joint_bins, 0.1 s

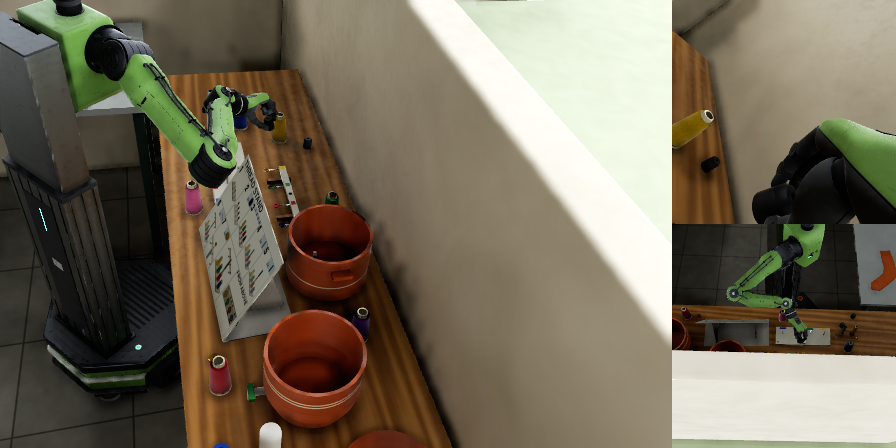R joints -25 66 142 -61 44, 427 -325 246, 40 -34 -85, 92 20 35, 22, tips 15 27 124, 24 65 125, 6 64 125, -10 43 56. Torso joints 745. Camera -775 -1329 1316, 62 37 -69, 58 -81 9

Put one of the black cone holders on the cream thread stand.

118 128 128 140 121 20 128 128 128 128 128 128 128 128 128 128 128 128 128
